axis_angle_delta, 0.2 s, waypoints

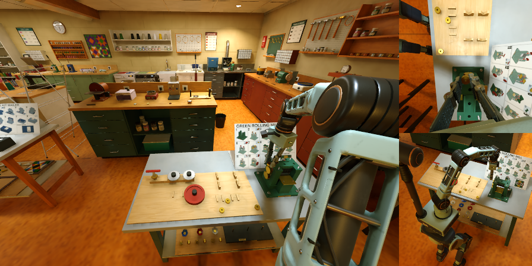R 525 -167 202, 0 1 -100, 91 41 0, 22. Base. Camera 9 143 678, 84 8 -54, 9 -100 0

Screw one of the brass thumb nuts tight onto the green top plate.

position: 2.3 -4.6 1.1; rotation: -0.48 -0.58 0.66 0.9; gripper: 1.5
base: 0.0 0.0 0.0
